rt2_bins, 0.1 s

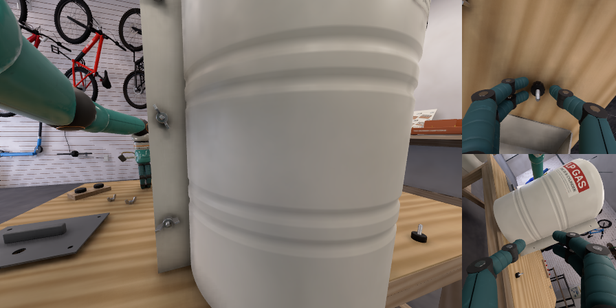R 450 -285 817, -1 100 -1, 36 1 93, 40, tips 0 -29 146, 12 28 147, -12 28 146. L 479 713 638, 2 1 -100, 38 92 1, 30, tips 0 24 145, 12 -23 146, -12 -23 146. Base. Head 34 7. Camera 160 52 846, 82 56 -13, 56 -83 0

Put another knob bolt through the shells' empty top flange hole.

0 128 128 128 128 128 128 175 128 128 128 128 128 128 128 128 128 128 128 127 128 128 128 194 128 128 128 128 128 128 128 128 128 128 128 128 128 128
